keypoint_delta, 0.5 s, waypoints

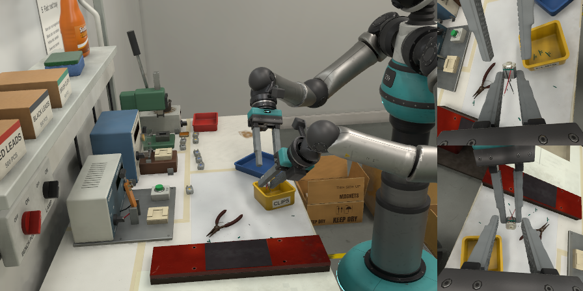R 98 504 1036, 0 72 -70, -95 -21 -22, 38. L 93 547 1005, -46 73 51, 89 34 30, 20. Camera 1411, -2 40 92, 100 5 0

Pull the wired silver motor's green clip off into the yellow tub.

R495522484486497497515503503 L500500500491497497509504503
